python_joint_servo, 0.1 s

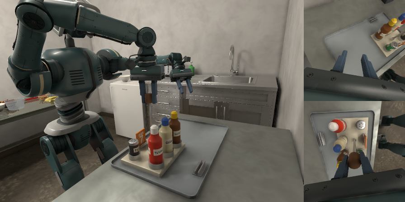R joints 128 9 -128 81 -46 72 131, 493 -40 225, 1 1 -100, -98 -19 -1, 29. L joints 82 74 -78 110 -84 53 -10, 509 271 191, 49 -46 -74, -68 -73 0, 38. Torso joints 415. Base. Camera 832 -538 390, -53 80 -27, 84 54 -6
right.servo_j([2.233, 0.153, -2.227, 1.406, -0.796, 1.255, 2.280])
right.gripper.move(0.029)
left.servo_j([1.431, 1.299, -1.358, 1.919, -1.466, 0.927, -0.169])
left.gripper.move(0.038)
torso.move(0.415)
base.move(0.000, 0.000, 0.000)

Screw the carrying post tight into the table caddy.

right.servo_j([2.242, 0.146, -2.243, 1.406, -0.782, 1.247, 2.529])
right.gripper.move(0.023)
